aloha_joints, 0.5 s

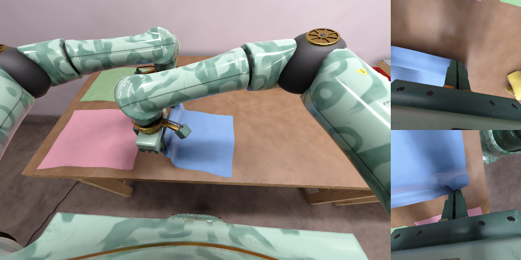R joints 103 -9 -100 94 120 -95 46, 356 121 86, 1 1 -100, -100 6 -1, 2. L joints 97 26 -92 90 119 -105 5, 532 112 85, 0 1 -100, 100 -5 0, 2. Torso joints 260. Base. Camera 169 5 480, 54 3 -84, 6 -100 0
[1.685, 0.462, -1.601, 1.576, 2.076, -1.837, 0.081, 0.01, 1.803, -0.163, -1.742, 1.649, 2.090, -1.661, 0.798, 0.02, 0.260, 0.000, 0.000, 0.000]

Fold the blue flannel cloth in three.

[1.808, 0.315, -1.590, 1.488, 2.236, -1.917, 0.146, 0.02, 1.952, 0.008, -1.685, 1.855, 2.232, -1.693, 0.862, 0.03, 0.260, 0.000, 0.000, 0.000]
